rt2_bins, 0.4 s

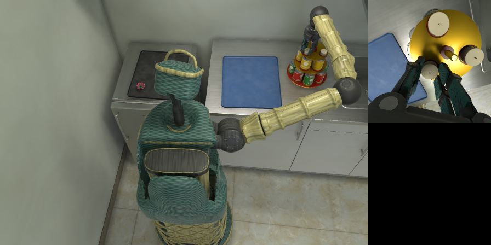R 672 -656 236, 0 0 -100, -67 -74 0, 32. Base. Camera -721 -163 1602, 54 10 -83, 7 -99 -8

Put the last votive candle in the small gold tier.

0 128 127 127 128 128 128 139 128 128 128
